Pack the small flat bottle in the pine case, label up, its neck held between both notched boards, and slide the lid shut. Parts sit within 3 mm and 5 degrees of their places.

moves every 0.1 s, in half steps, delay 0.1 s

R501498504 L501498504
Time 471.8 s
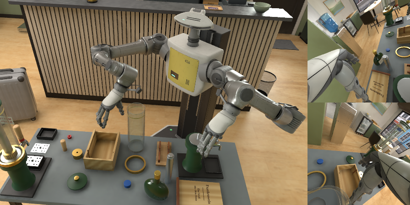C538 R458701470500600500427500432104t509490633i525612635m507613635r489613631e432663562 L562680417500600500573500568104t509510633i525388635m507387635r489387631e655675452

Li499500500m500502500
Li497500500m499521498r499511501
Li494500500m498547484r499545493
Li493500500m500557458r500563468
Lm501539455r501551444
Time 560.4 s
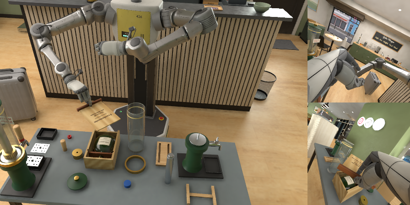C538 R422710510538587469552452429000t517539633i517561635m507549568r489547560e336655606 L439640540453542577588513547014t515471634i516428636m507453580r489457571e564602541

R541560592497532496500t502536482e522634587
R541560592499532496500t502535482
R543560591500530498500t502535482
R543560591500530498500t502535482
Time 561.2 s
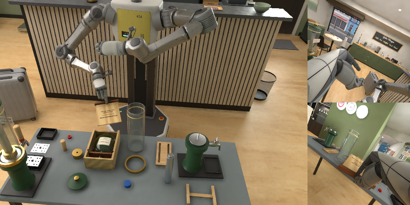C538 R437734547523586455514451414000t517539633i517561635m507549568r489547560e352704644 L439640540453542577588513547014t515471634i516428636m507453580r489457571e564602541

R521532524504514501500t501535482
R511518504t501535482
Rt501535482i509458473
Rt501535482
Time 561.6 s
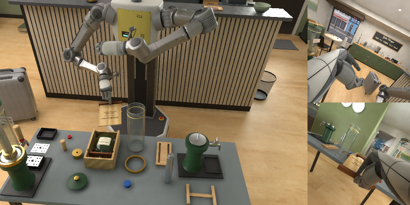C538 R441740552519587455507453412000t517539633i517561635m507549568r489547560e361713652 L439640540453542577588513547014t515471634i516428636m507453580r489457571e564602541

Rt501535482
Rt501535482
R501498496498502502500t501535482
R499498486499504504500t501535482
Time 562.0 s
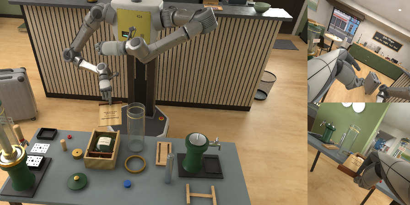C538 R441740552519587455507453412000t517539633i517561635m507549568r489547560e361713652 L439640540453542577588513547014t515471634i516428636m507453580r489457571e564602541

R500498480t501535482
R499498476t501535482
R499498476500500500500t501535482
R499496476t501535482
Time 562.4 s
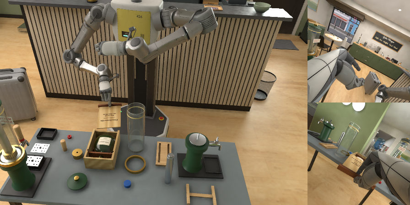C538 R441740547517588455506453412000t517539633i517561635m507549568r489547560e362713648 L439640540453542577588513547014t515471634i516428636m507453580r489457571e564602541

R499498484502500502500t501535482
R498498492504500501500t501535482
R500496498506500501500t501535482
R500496500506500501500t501535482
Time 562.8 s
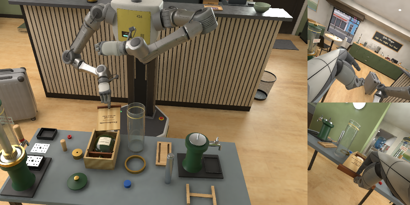C538 R440741544516589457507456411000t517539633i517561635m507549568r489547560e362713644 L439640540453542577588513547014t515471634i516428636m507453580r489457571e564602541

R498498502504502501500t501535482
R498498502502504500500t501535482
R498498502500504500500t501535482e501498494
R496498503500504500500t501535482
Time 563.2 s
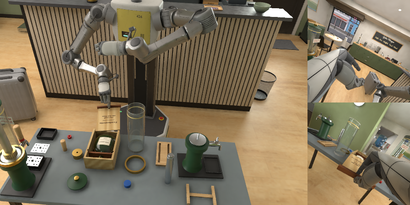C538 R440740544516590459505458409000t517539633i518561635m507549568r489547560e362713642 L439640540453542577588513547014t515471634i516428636m507453580r489457571e564602541

R496498501500506500500t501535482
R498498502500506500500t501535482
R504498501500506502500t501535482
R510498500501508504500t501535482
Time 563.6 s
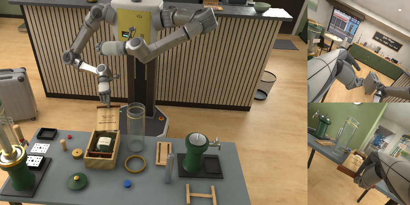C538 R439740544514590459502458409000t517539633i518561635m507549568r489547560e363713642 L439640540453542577588513547014t515471634i516428636m507453580r489457571e564602541

R516498499501508504500t501535482
R520498500501510504500t501536482
R516498499501508504500t501535482
R514498497500506502500t501535482
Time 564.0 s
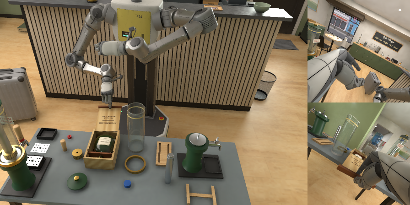C538 R442740543509591459498459409000t517539633i518561635m507549568r489547560e368716641 L439640540453542577588513547014t515471634i516428636m507453580r489457571e564602541

R511498494500506502500t501535482
R511498494500506502500t501535482
R510498490500504500500t501535482
R507498486498502500500t501536482
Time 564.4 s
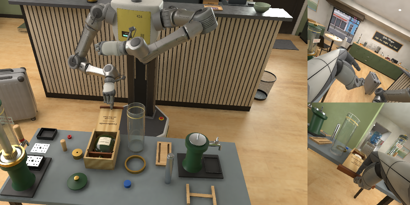C538 R445740542506591459495459409000t517539633i518561635m507549568r489547560e373719639 L439640540453542577588513547014t515471634i516428636m507453580r489457571e564602541

R503498483t501535482
R502498481498500498500t501535482e500496482
R502498479496500499500t501535482e500496480
R502498481t501535483
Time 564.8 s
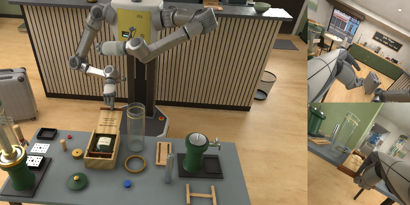C538 R445740538506590458494458409000t517539633i518561635m507549568r489547560e375719636 L439640540453542577588513547014t515471634i516428636m507453580r489457571e564602541

R502498487t501535483
Rt501535483
Rt501535483
Rt501535483
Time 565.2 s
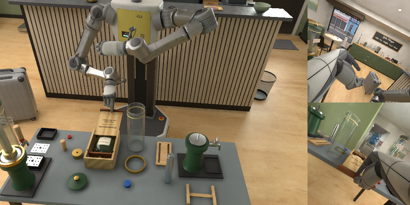C538 R446740535506590457494457410000t517539633i518561635m507549568r489547560e375719633 L439640540453542577588513547014t515471634i516428636m507453580r489457571e564602541

R500498502t500531486i507463478
R500496492t500513496i503483494
R500492480t500500499i500501500
R499490474t500500499
R498492470t500500499
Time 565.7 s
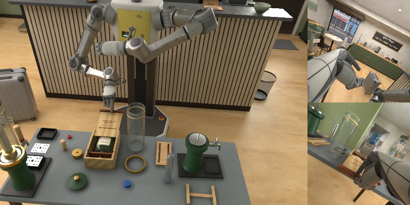C538 R446740532506590457494457410002t516537633i518563636m507549568r489547560e376718632 L439640540453542577588513547014t515471634i516428636m507453580r489457571e564602541

R498494462t500499500i500500499
R498496451t500499500i500502499e504488458
R497496444t499496500i499507499m500500502r500499502e503484454
R496498442t499492501i499509500m500499505r500497506e505484456
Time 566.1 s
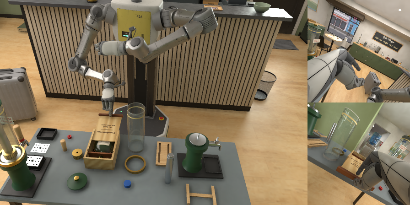C538 R445739523506590457494457410006t516534633i518564635m507549568r489547560e377717625 L439640540453542577588513547014t515471634i516428636m507453580r489457571e564602541

R496498440t499493501i499506501m500497506r500497507e510486457
R496498442t499495501m499499507r500498507e512488457
R496496442r500499505e512486457
R496498442m500501505e512484459
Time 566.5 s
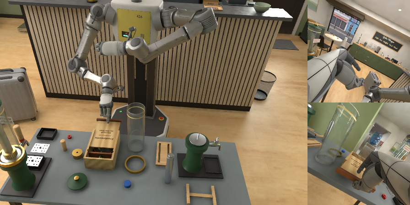C538 R445739510506590457494457410017t515526634i517572636m507546575r489543569e379714616 L439640540453542577588513547014t515471634i516428636m507453580r489457571e564602541

R497498444t500501500m500500502r500500502
R497496447t500502500m500500502
R498496458t501503500m500500502
R496498470
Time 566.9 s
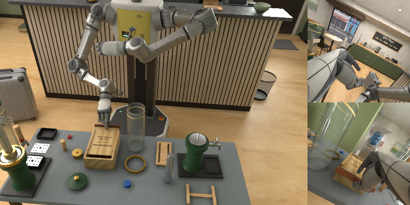C538 R444739498506590457494457410017t515526634i517572636m507547579r489543571e382711608 L439640540453542577588513547014t515471634i516428636m507453580r489457571e564602541

R498498480
R499496484t500502500
R500498490
hold
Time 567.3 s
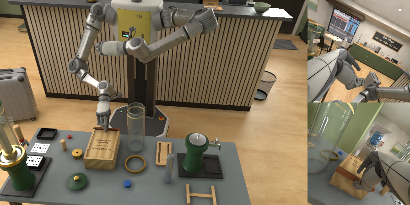C538 R444739493506590457494457410015t515528635i517572636m507547580r489543571e383709605 L439640540453542577588513547014t515471634i516428636m507453580r489457571e564601541

hold
R498484511i499501500
R500468520t500498499i500504500e484492499
R502452528t499493500i500507500e477490499
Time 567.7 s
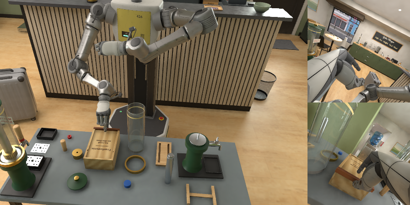C538 R444737494506590457494457410015t515529635i516573636m507547580r489543571e383709605 L439640540453542577588513547014t515471634i516428636m507453580r489457571e564602541

R503442534t498490500i500510500e479488498
R502430538t498489500i499511500
R502424540t499490500i500510500
R501434535
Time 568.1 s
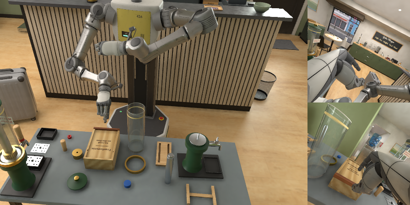C538 R444725501506590456494457410032t513517634i516585636m507547580r489543571e379707605 L439640540453542577588513547014t515471634i516428636m507453580r489457571e564601541

R501452526
R501476514
R501492506
hold
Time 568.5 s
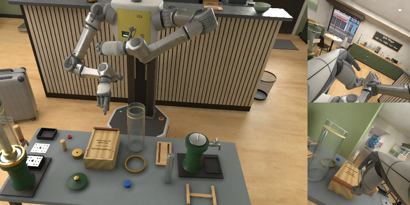C538 R444717506506590457494457410039t512512634i516589636m507547580r489543571e377706605 L439640540453542577588513547014t515471634i516428636m507453580r489457571e564602541

hold
hold
hold
hold
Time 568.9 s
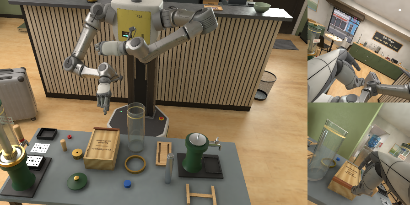C538 R444717506506590457494457410039t512512634i516589636m507547580r489543571e377706605 L439640540453542577588513547014t515471634i516428636m507453580r489457571e564602541

hold
hold
hold
hold
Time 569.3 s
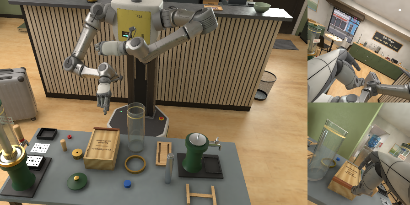C538 R444717506506590457494457410039t512512634i516589636m507547580r489543571e377706605 L439640540453542577588513547014t515471634i516428636m507453580r489457571e564601541

done
